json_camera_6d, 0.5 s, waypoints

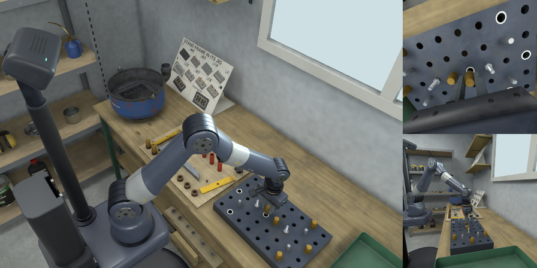R 258 286 1269, 0 73 68, -64 -53 56, 23. Base. Camera 1169, 1 -73 -68
{"arm": {"position": [0.258, 0.286, 1.269], "rotation": [-0.772, 0.433, -0.466, -0.636, -0.531, 0.561], "gripper": 0.023}, "base": [0.000, 0.000, 0.000]}

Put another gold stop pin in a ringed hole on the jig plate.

{"arm": {"position": [0.256, 0.292, 1.277], "rotation": [-0.772, 0.433, -0.465, -0.636, -0.530, 0.562], "gripper": 0.000}, "base": [0.000, 0.000, 0.000]}
